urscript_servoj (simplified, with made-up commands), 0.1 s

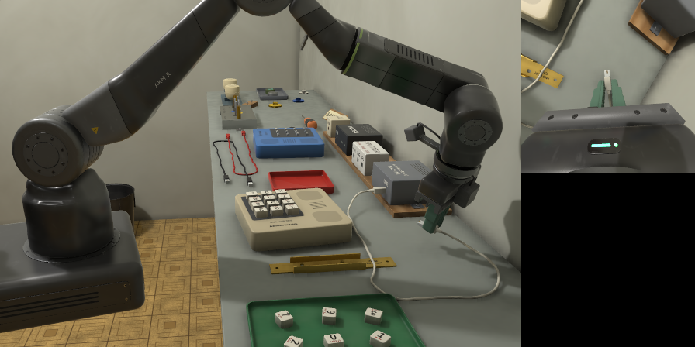R joints 22 59 51 23 75 -143, 669 -214 853, 8 37 -92, 90 37 23, 12. Torso joints 412. Base. Camera 109 -931 1242, 30 90 -33, 95 -32 0
servoj([0.3761, 1.0355, 0.8855, 0.4014, 1.3094, -2.4999])
rq_move(227)
set_torso([0.412])
set_base([0.000, 0.000, 0.0000])

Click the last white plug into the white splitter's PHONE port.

servoj([0.3959, 0.9237, 0.9655, 0.4163, 1.3050, -2.3771])
rq_move(255)
set_base([0.000, 0.000, -0.0002])
